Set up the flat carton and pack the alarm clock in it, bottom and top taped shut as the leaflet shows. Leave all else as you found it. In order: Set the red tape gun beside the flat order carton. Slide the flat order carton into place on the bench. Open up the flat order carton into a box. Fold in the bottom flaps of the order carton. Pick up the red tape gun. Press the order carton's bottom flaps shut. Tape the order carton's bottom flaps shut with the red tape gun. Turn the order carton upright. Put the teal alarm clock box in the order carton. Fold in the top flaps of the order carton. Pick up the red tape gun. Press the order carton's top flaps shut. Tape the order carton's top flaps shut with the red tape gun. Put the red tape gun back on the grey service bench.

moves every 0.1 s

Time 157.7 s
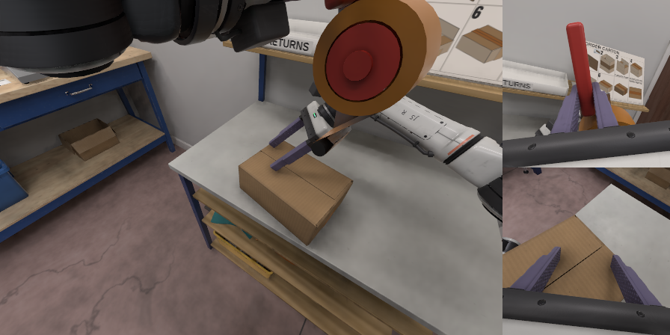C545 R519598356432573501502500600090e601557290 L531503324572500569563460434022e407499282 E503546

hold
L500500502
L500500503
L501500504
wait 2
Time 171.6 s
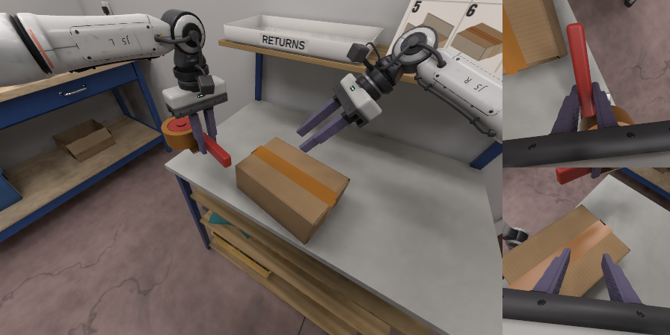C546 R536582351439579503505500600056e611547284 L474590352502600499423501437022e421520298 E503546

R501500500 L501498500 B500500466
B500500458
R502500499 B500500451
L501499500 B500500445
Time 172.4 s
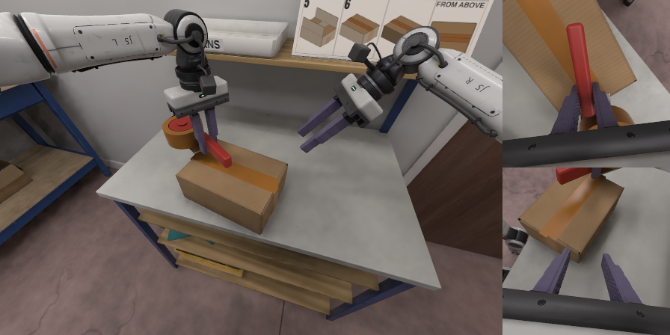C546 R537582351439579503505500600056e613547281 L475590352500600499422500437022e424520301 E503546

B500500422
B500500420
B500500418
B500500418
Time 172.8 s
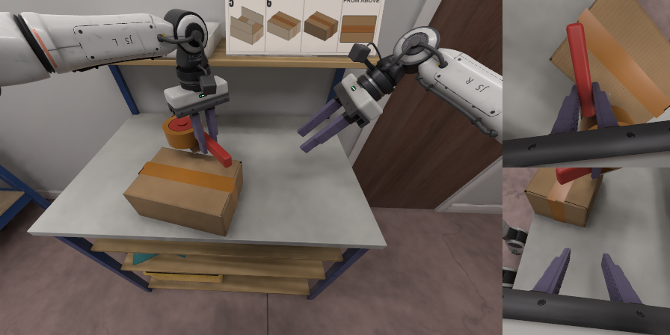C546 R537582351439579503505500600056e611547284 L475590352500600499422500437022e422520299 E503546

B500500419
L500498500 B500500422
B500500425
B500500428
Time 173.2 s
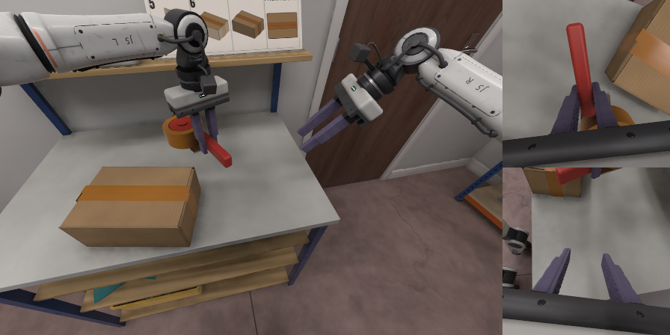C546 R537582351439579503505500600056e611547284 L475590352500600499422500437022e422520299 E503546

B500500432
B500500438
B500500444
L499499500 B500500450
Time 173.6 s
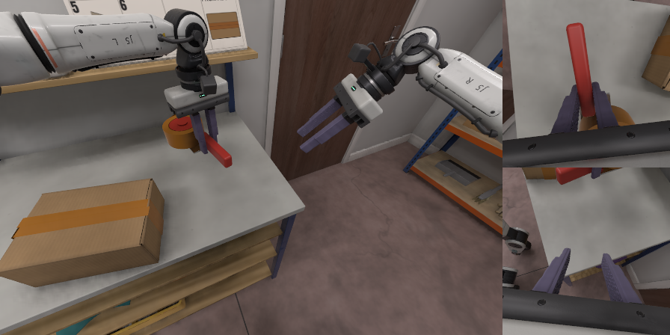C546 R537582351439579503505500600056e613547282 L475590352500600499422500437022e424520300 E503546

B500500458
B500500466
R499500500 B500500474
L498498500 B500500482
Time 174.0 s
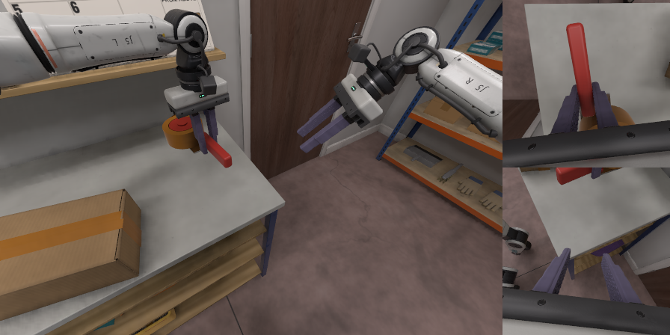C546 R537582351439579503505500600056e611547284 L475590352500600499422500437022e422520299 E503546

R498500500 B500500491
hold
L499499500
hold
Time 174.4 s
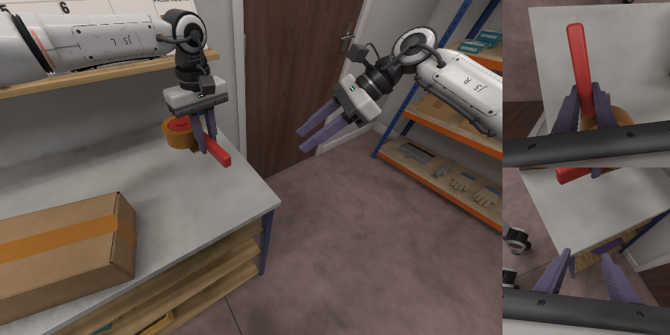C546 R536582351439579503505500600056e611547284 L474590352500600499422500437022e421520299 E503546

hold
hold
E510499
E534495
E568490
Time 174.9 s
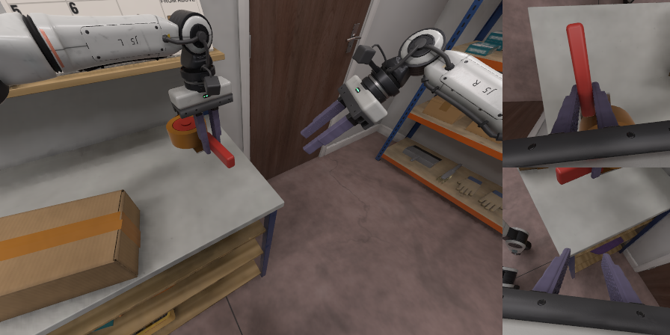C545 R539582351439579504507500600056e612547282 L477590352500600499421500439022e423520300 E504546

E599485
E620482
E624482
E611484
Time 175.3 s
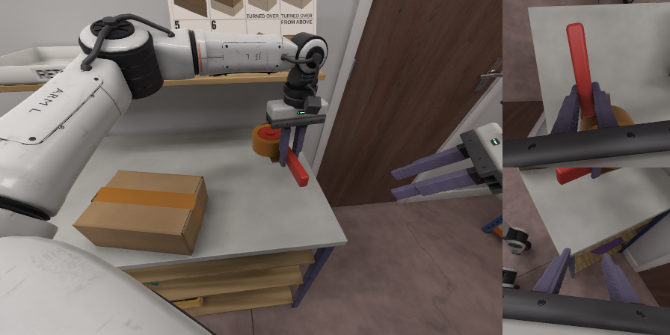C541 R591584320448579532553500585056e624549225 L538591350500600499401500483022e465521330 E532541

E582488
hold
hold
hold
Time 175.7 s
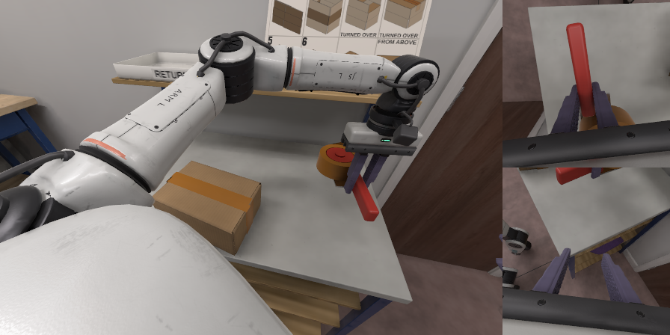C539 R613584292459579546574500567056e618550192 L570592336500600499401500511022e495522337 E548539

hold
hold
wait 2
L477499507
L454499514
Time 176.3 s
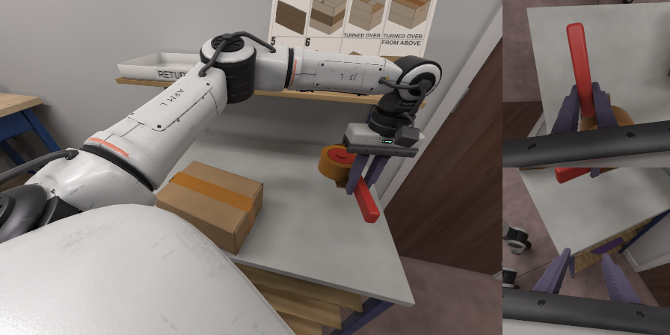C539 R614585292459579546575500566056e618550191 L570592336500600499401500512022e492522338 E549539

L443499518
L443499518
L445499517
L445498517
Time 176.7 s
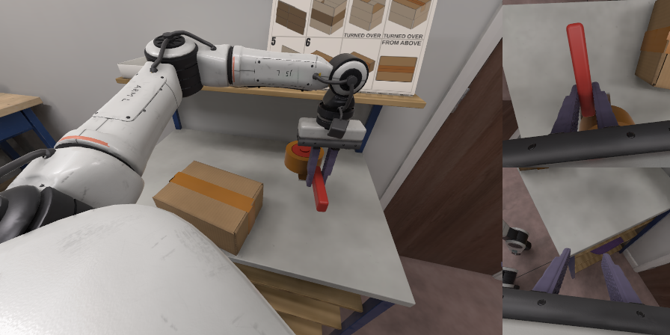C539 R614585292459579546575500566056e618550191 L546592343501600499401501512022e467523345 E549539

L444496517
L445495517
L445495517
L445495517
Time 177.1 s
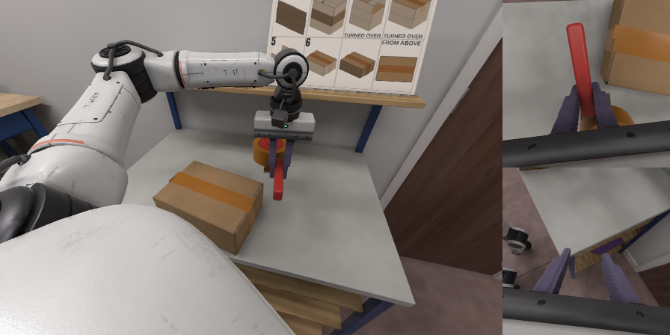C539 R614585292459579546575500566056e618550191 L519591351501600499401501512022e444527345 E549539

L445495517501501501500
L446494517
L446495517
L446497518
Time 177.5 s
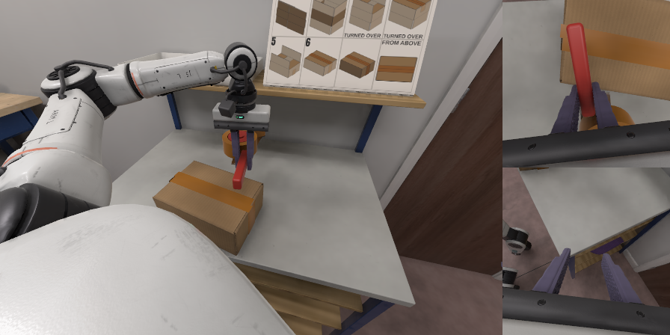C539 R614584292459579546575500566056e618550191 L495590359501600500401501513022e424534338 E549539

L445499518
L446501518
L446503518
L447505519e478520479
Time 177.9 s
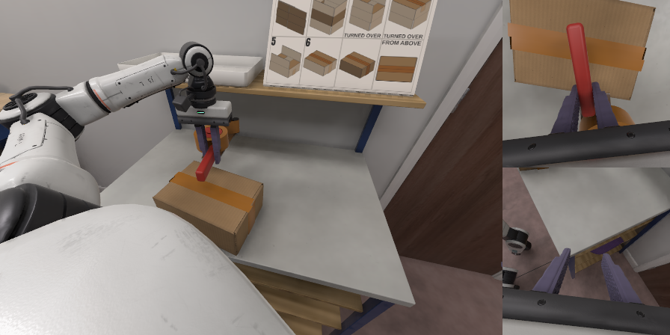C539 R614584292459579546575500566056e618550191 L472591366501600499401501513022e409543328 E549539

L447509519
L448511519
L448514519
L449517519
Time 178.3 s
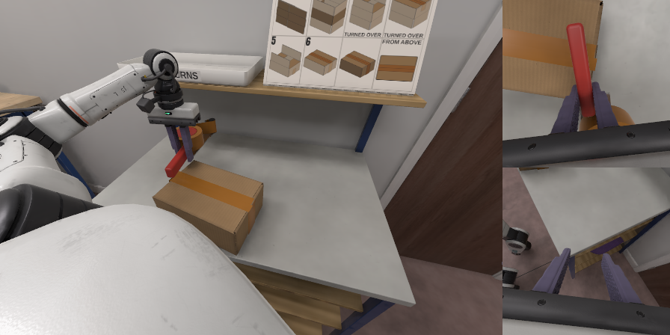C539 R614584292459579546575500566056e618549191 L448596374500600499401501513022e401550320 E549539

L451520519
L452522520
L454525520
L456528520
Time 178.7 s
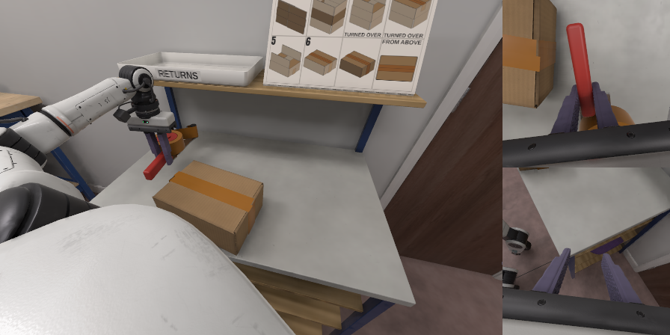C539 R614584292459579546575500566056e618549191 L430604381500600499401501513022e398551315 E549539

L459531520502501501500e500502500
L464533519e503503505
L479530513
L493523505
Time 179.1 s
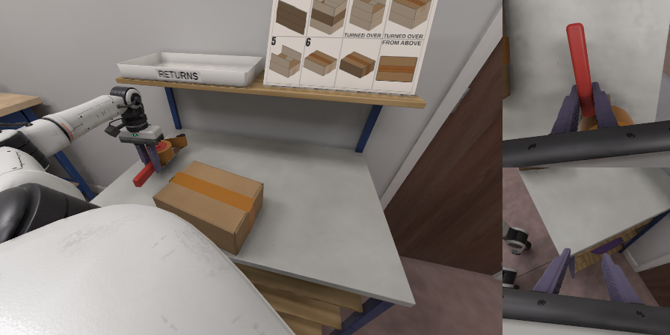C539 R614584292459579546575500566056e618550191 L413621388500600498401501514022e399552315 E549539

L500516502
L501511501
L501507501
L501503501
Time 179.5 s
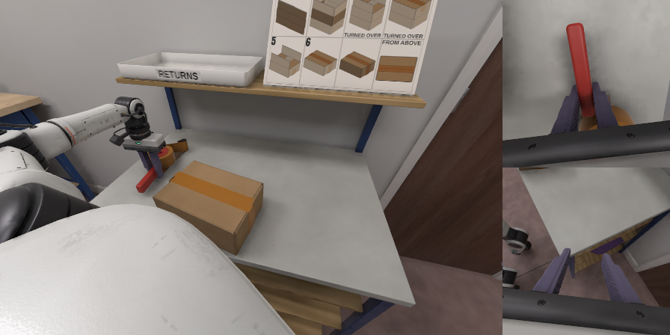C539 R614584292459579546575500566056e618549191 L413627388500600499401500514022e399552315 E549539

L500501501
hold
L500499500
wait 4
L499498499
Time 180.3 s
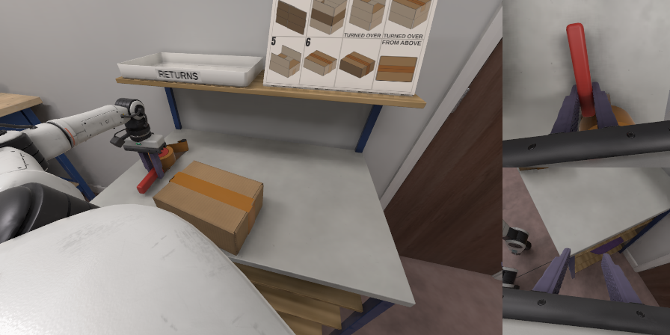C539 R614584292459579546575500566056e618549191 L413627389500600500401500514022e398552315 E549539

L498498499
hold
hold
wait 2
Le501492503
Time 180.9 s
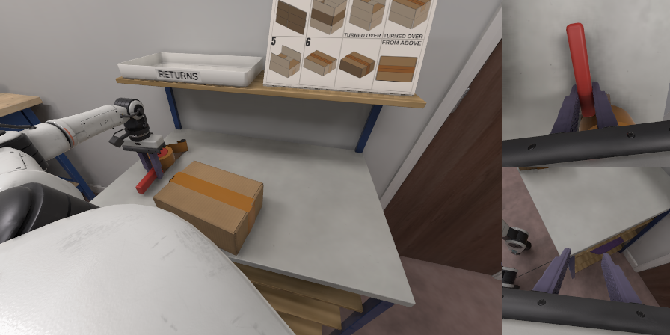C539 R614584292459579546575500566056e618549191 L412627388500600500401500514022e398552315 E549539

Le501486504
Le501481504
Le501479504
Le501476505
Le501474505
Le501473505
Le501472505
Le501472505
Le501471506
Le501471506
Le501471506
Le501471506
Le501471506
Le501471506
Le501471506
Le501471506
Le501471506
Le501471506
Le501471506
Le501471506
Le501471506
Le501471506
Le501471506
Le501471506
Le501471506
Le501471506
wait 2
L500498500500500500534
L500500500
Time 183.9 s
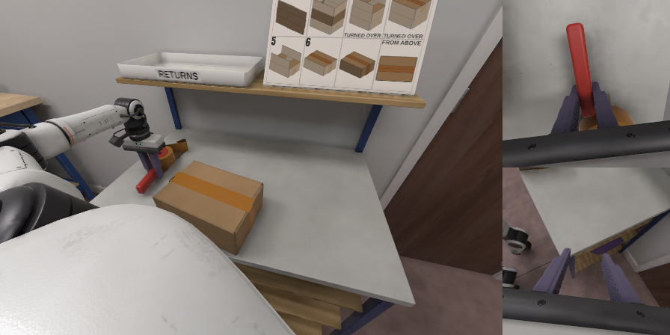C539 R614584292459579546575500566056e618549191 L412627388500600499401500514022e398552315 E549539

hold
hold
hold
hold
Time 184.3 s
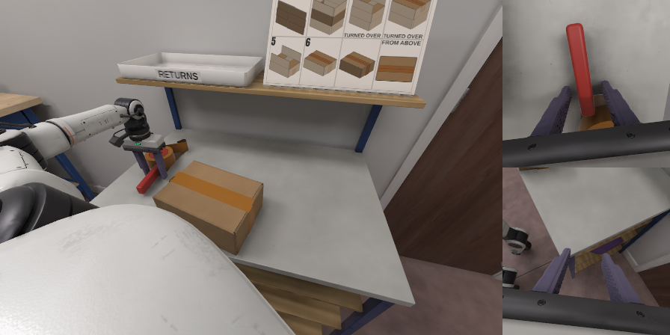C539 R614584292459579546575500566056e618550191 L412627389500600500401500514056e398552315 E549539

hold
L500500500
L500499500
L500491500
L500480499
L499474497
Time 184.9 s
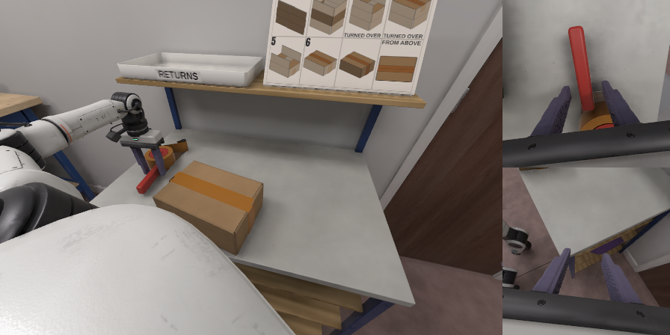C539 R614584292459579546575500566056e618549191 L412623388500600500401500514056e398551315 E549539

L498474495500500500511
L498481498503502499500
L496489504509505496523e491511484
L495494509513507494500
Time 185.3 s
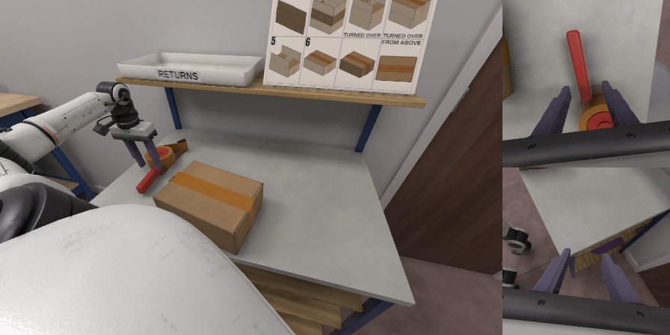C539 R614584292459579546575500566056e618549191 L410614388504600509402502519066e395553310 E549539

L495495510514507493534
L495494510514507493500
L496495510514507494511
L496496510514508494500e496517480
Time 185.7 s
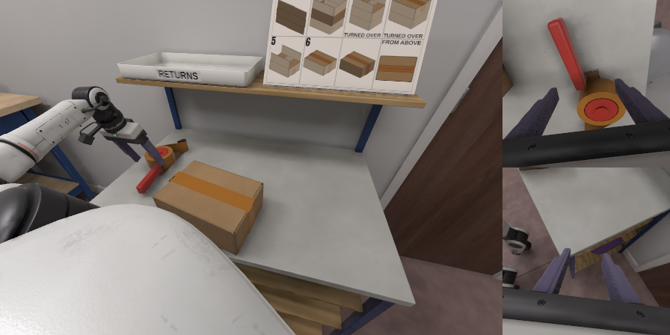C539 R614584292459579546575500566056e618549192 L409612393515595529405506530101e391558301 E549539

L495496510514508493511
L495497510514507493500
L496497509515507493511
L496497509515507494500
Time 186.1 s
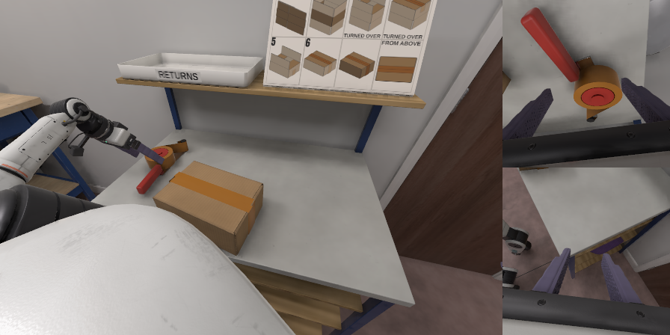C539 R614585292459579546575500566056e618550191 L406610397529584546410507543123e391566293 E549539

L495498509514507494505
L495499509514507493500
L496500508514507493500e508522494
L496500508514507494500e509522498
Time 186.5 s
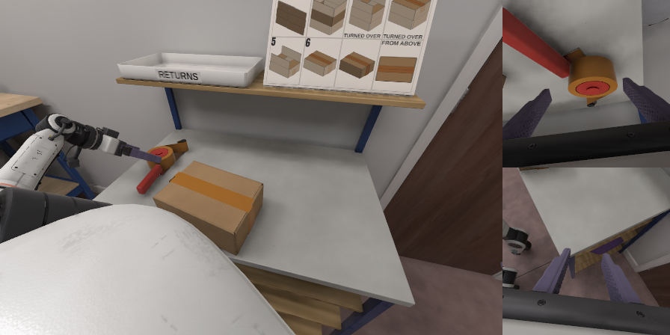C539 R614585292459579546575500566056e618550191 L405610401542569558416506554128e393574289 E549539

L496500508514508494500
L496500507514508493500
L496500507515507493500
L497500505511505496500
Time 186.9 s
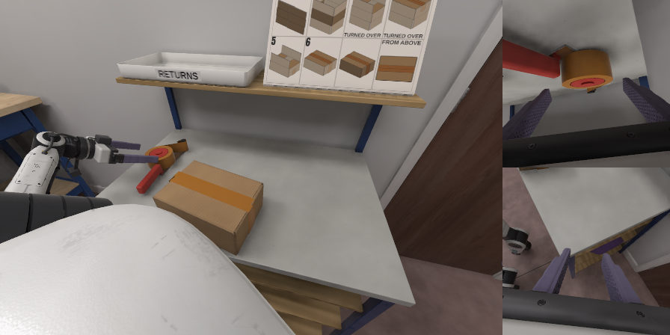C539 R614584292459579546575500566056e618549191 L403610404554553565422501563128e397581291 E549539

L498500503505502499500
hold
hold
hold
Le497495499
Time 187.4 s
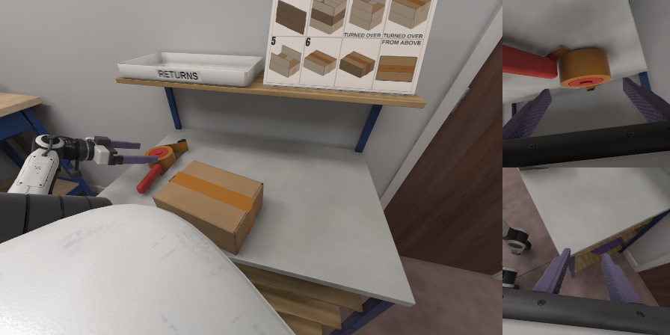C539 R614584292459579546575500566056e618549191 L402610404555550567423499564128e398582292 E549539

Le490486496
Le486480494
Le486478495
Le488478495
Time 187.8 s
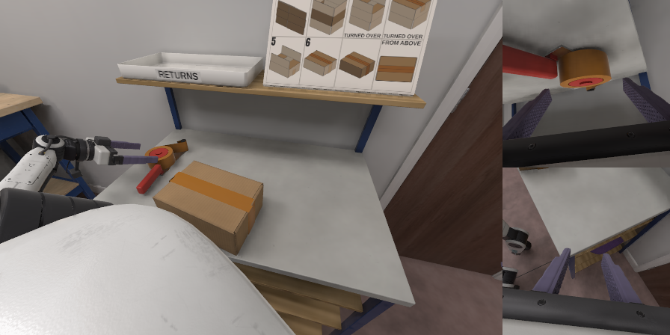C539 R614584292459579546575500566056e618550191 L402610404555550567423499564128e393575290 E549539

Le489477498
Le490476499
Le492478500
Le493477502
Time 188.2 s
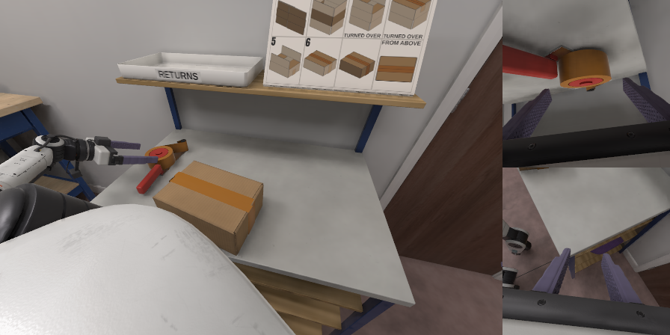C539 R614584292459579546575500566056e618550191 L402610404555550567423499564128e389565289 E549539

hold
hold
hold
L506506508499500499500
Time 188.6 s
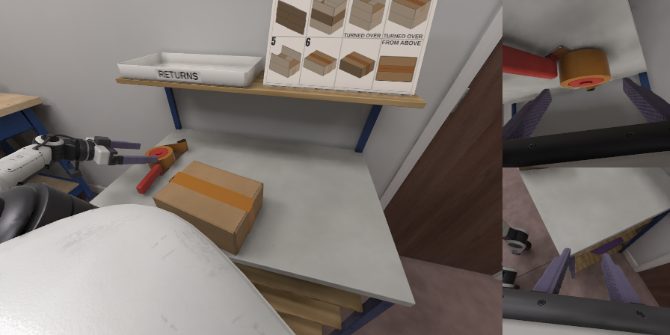C539 R614584292459579546575500566056e618550191 L402610404555550567423499564128e388561289 E549539

L513513516
L514515518
L512514515500499500500
L512513513
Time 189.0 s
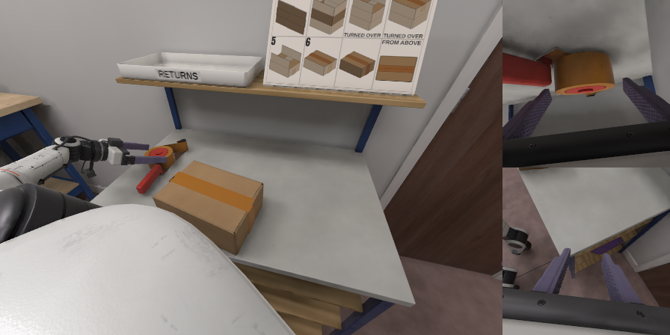C539 R614584292459579546575500566056e618549191 L407615410556550566423501564128e391564296 E549539

L510512512
L506507508
hold
L500500500
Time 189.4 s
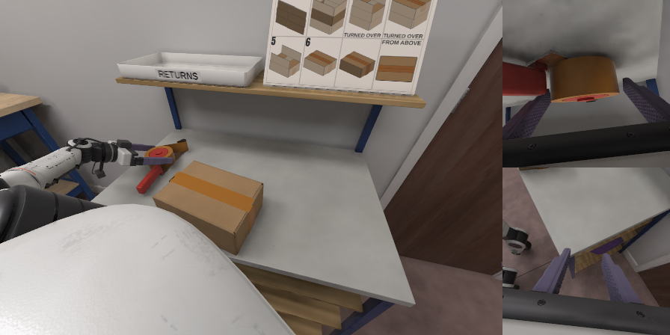C539 R614584292459579546575500566056e618549191 L411619415556550567423501564128e393566300 E549539

L500500500500500501460
L500500500500500501460
L500500500500500500460
L500500500
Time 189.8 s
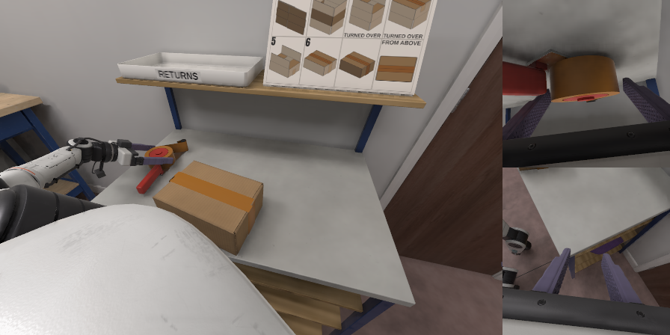C539 R614584292459579546575500566056e618549191 L411619415555550567423500564120e393565300 E549539

L500500500500500500460
L500500500500500500490
L500500500500500500490
L500500500500500500490
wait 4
L500498500
L500496500
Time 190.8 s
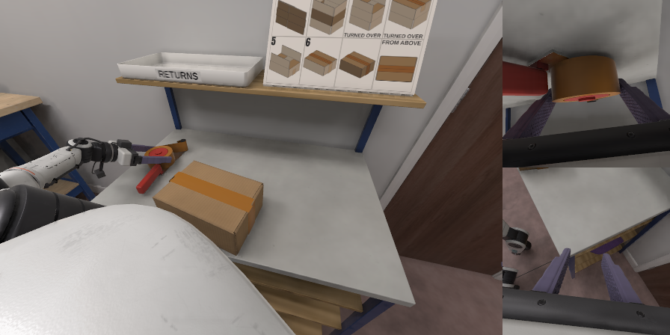C539 R614584292459579546575500566056e618549191 L411619414555550566423500564107e393565299 E549539

L500492500
L501489502500499500500
L502490512500494500500
L504492522500488499500
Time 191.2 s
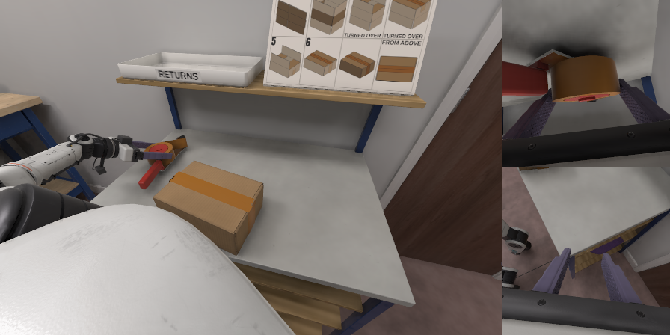C539 R614584292459579546575500566056e618549191 L411616418551551570419500559107e392563299 E549539

L505494523500485499500
L503496519500485500500
L502497515500485500500
L503497514500485500500
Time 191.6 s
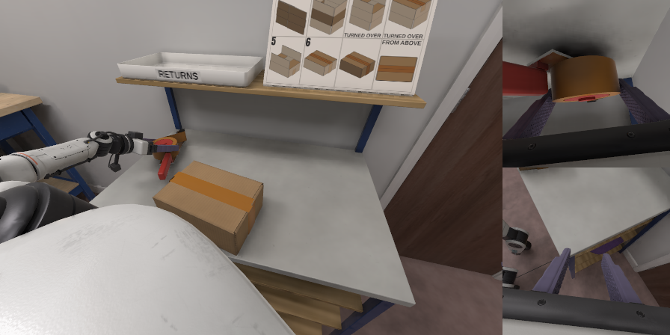C539 R614584292459579546575500566056e618549191 L412615426533551580408500538107e391557301 E549539

L504497513500485500500
L504496512501485500500
L504496509501487500500
L504497507500489499500
